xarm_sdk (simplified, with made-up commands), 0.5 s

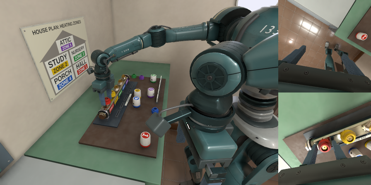R 607 -145 107, 0 0 -100, -42 -91 0, 45. L 370 270 236, 0 0 -100, 0 -100 0, 110. Base. Camera 488 437 520, -6 -84 -54, -100 7 0
right.set_servo_cartesian([606.5, -144.7, 106.8, -179.8, -0.1, -25.1])
right.set_gripper_position(346)
left.set_servo_cartesian([369.6, 270.0, 235.8, -180.0, 0.0, 0.0])
left.set_gripper_position(850)
base.move(0.0, 0.0, 0.0)

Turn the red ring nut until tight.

right.set_servo_cartesian([606.5, -144.6, 106.7, -180.0, -0.2, 22.0])
base.move(0.0, -0.1, 0.0)
